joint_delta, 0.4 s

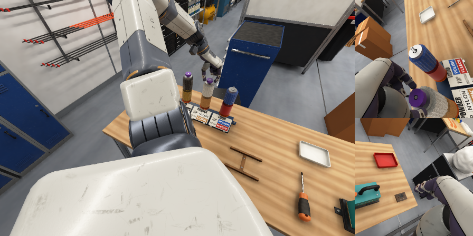R joints 99 32 -66 91 -113 98 -127, 610 -134 456, 0 0 -100, 100 0 0, 96, tips 15 -12 123, 21 106 124, 4 106 125, -13 107 122, -28 104 102. L joints 13 121 -58 86 -3 47 89, 344 639 237, 0 -1 -100, -90 43 0, 22, tips 15 -21 125, 15 -73 125, 6 -43 74, -10 -40 66, -22 -40 59. Torso joints 820. Base. Head 79 49. Camera 64 76 648, 13 64 -76, 98 -20 0

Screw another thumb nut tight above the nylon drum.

R500500500499500499499500 L401637492716695084785501t500500500i500500500m500500500r500500500l501500500 B500500500 E499500
